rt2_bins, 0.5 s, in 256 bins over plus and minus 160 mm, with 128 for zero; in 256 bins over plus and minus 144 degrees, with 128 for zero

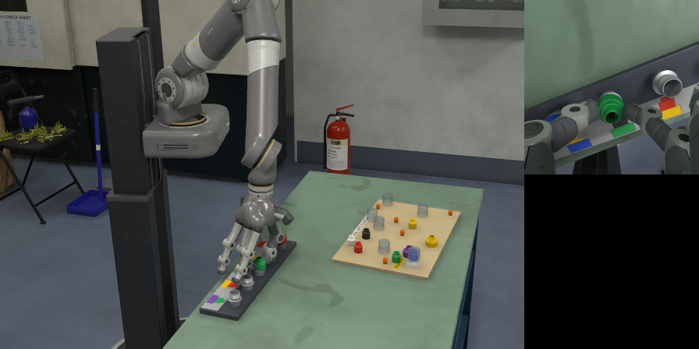R 320 -369 872, -5 -6 -100, -63 -78 8, 25, tips 0 -26 175, 30 101 174, 0 22 178, -30 94 176. Base. Camera 561 -1900 1718, -14 92 -37, 99 13 -3

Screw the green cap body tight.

0 128 128 127 128 128 76 238 128 128 128 128 128 128 128 128 128 128 128 128 128 128 128
